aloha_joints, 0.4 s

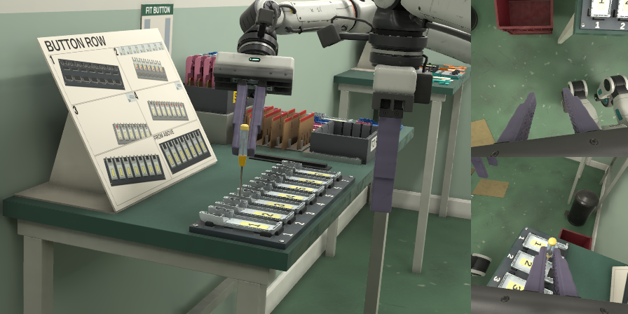R joints 106 16 -105 67 -37 58 123, 543 82 121, -5 68 -73, 100 8 0, 12. L joints 140 70 -117 126 -65 97 -126, 327 297 122, 0 0 -100, 0 -100 0, 51. Torso joints 220. Base. Camera 345 1271 379, 17 -96 -22, -98 -19 6
[2.435, 1.216, -2.034, 2.192, -1.133, 1.701, -2.202, 0.40, 1.845, 0.275, -1.829, 1.171, -0.652, 1.021, 2.152, 0.09, 0.220, 0.000, 0.000, 0.000]

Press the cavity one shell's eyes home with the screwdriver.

[2.435, 1.216, -2.034, 2.192, -1.134, 1.701, -2.201, 0.40, 1.821, 0.284, -1.838, 1.185, -0.660, 1.001, 2.138, 0.00, 0.220, 0.000, 0.000, 0.000]
